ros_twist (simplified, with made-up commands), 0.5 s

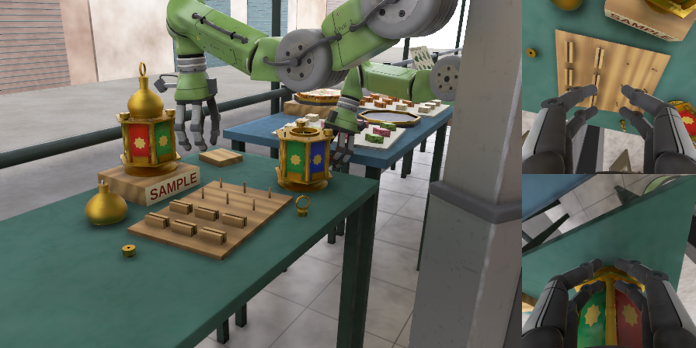R 490 -43 49, -6 36 -93, -98 -18 0, 16, tips 19 -16 146, 18 16 147, -18 16 147, -18 -16 147. L 389 349 172, -4 -6 -100, 75 -66 1, 33, tips 19 25 147, 18 -25 146, -18 -25 146, -18 24 146. Base. Camera -495 582 422, 87 -37 -34, -39 -92 0

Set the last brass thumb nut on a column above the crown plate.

right_twist: {linear: {x: 0.000, y: 0.000, z: 0.000}, angular: {x: 0.00, y: 0.00, z: 0.00}}
right_gripper: {position: 0.016}
right_thumb: {thumb_x: 0.000, thumb_y: 0.000, thumb_z: 0.000}
right_index: {index_x: 0.000, index_y: 0.000, index_z: 0.000}
right_middle: {middle_x: 0.000, middle_y: 0.000, middle_z: 0.000}
right_ring: {ring_x: 0.000, ring_y: 0.000, ring_z: 0.000}
left_twist: {linear: {x: -0.117, y: 0.164, z: -0.020}, angular: {x: -0.05, y: 0.01, z: 1.18}}
left_gripper: {position: 0.034}
left_thumb: {thumb_x: 0.000, thumb_y: 0.000, thumb_z: 0.000}
left_index: {index_x: 0.000, index_y: 0.000, index_z: 0.000}
left_middle: {middle_x: 0.000, middle_y: 0.000, middle_z: 0.000}
left_ring: {ring_x: 0.000, ring_y: 0.000, ring_z: 0.000}
cmd_vel: {linear: {x: 0.000, y: 0.000}, angular: {z: 0.000}}
